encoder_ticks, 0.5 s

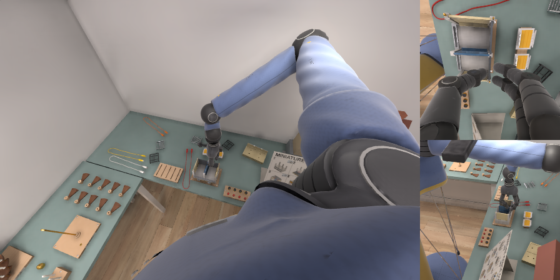R joints 89 49 -125 127 -62 -23 -151, 512 -284 141, 2 -4 -100, 70 -72 4, 11, tips 0 -17 177, 15 16 178, -15 15 178. Torso joints 928. Base. Camera 122 -44 936, 53 -29 -79, -49 -87 0
3063,2608,623,3491,1339,1785,326,11,0,-17,177,15,16,178,-15,15,178,928,0,0,2048

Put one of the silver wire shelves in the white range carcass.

3072,2612,627,3499,1330,1792,332,11,0,-17,177,15,15,178,-15,15,178,928,0,0,2048
